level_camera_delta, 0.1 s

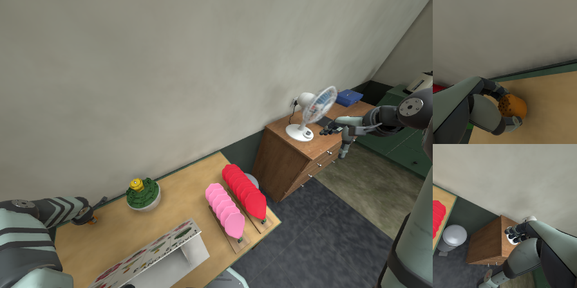R 346 303 307, 0 100 0, 3 0 100, 81, tips 13 -10 103, 18 89 104, 3 90 105, -11 90 102. L -627 778 240, 0 100 0, 98 1 -19, 29, tips 12 -16 104, 20 -58 106, 5 -57 105, -9 -36 47. Base. Camera 824, 0 71 71, 100 0 0

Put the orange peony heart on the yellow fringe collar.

R500500500500500500500 L499471500500500501485t502483496i498511497m500507498r500500500 B500500500
